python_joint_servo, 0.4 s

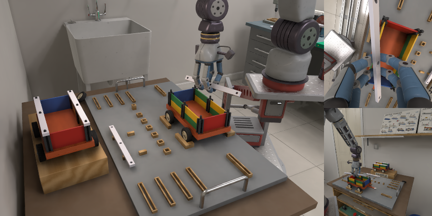R joints 59 13 131 9 35 -25, 497 -325 164, 8 3 -100, 74 -67 4, 0, tips 18 -8 146, 18 7 145, -18 7 145, -18 -7 145. Torso joints 416. Base. Camera 1342 -412 546, -87 -7 -48, -8 100 1
arm.servo_j([1.038, 0.234, 2.294, 0.156, 0.605, -0.430])
arm.gripper.move(0.000)
arm.move_thumb(0.018, -0.008, 0.146)
arm.move_index(0.018, 0.007, 0.145)
arm.move_middle(-0.018, 0.007, 0.145)
arm.move_ring(-0.018, -0.007, 0.145)
torso.move(0.416)
base.move(0.000, 0.000, 0.000)

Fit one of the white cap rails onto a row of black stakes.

arm.servo_j([1.046, 0.276, 2.224, 0.087, 0.652, -0.925])
arm.gripper.move(0.003)
arm.move_thumb(0.018, -0.010, 0.146)
arm.move_index(0.018, 0.008, 0.146)
arm.move_middle(-0.018, 0.009, 0.146)
arm.move_ring(-0.018, -0.009, 0.146)
